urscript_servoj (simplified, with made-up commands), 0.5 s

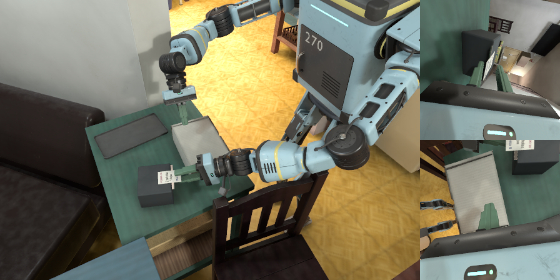R joints 82 20 -75 59 94 -68 -54, 594 -72 141, 4 49 -87, 100 -7 1, 0. L joints 73 23 -98 64 -40 -28 -148, 685 108 85, 90 -34 -26, 24 -10 97, 28. Torso joints 502. Base. Camera 837 669 856, -29 -63 -72, -91 42 0
right: servoj([1.4325, 0.3488, -1.3150, 1.0357, 1.6391, -1.1886, -0.9383])
right: rq_move(255)
left: servoj([1.2710, 0.4061, -1.7120, 1.1221, -0.6932, -0.4865, -2.5838])
left: rq_move(189)
set_torso([0.502])
set_base([0.000, 0.000, 0.0000])

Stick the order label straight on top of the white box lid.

right: servoj([1.4320, 0.3485, -1.3147, 1.0347, 1.6396, -1.1885, -0.9393])
right: rq_move(254)
left: servoj([1.2711, 0.3957, -1.7089, 1.1023, -0.6974, -0.4774, -2.5775])
left: rq_move(254)
set_base([0.000, 0.000, -0.0002])
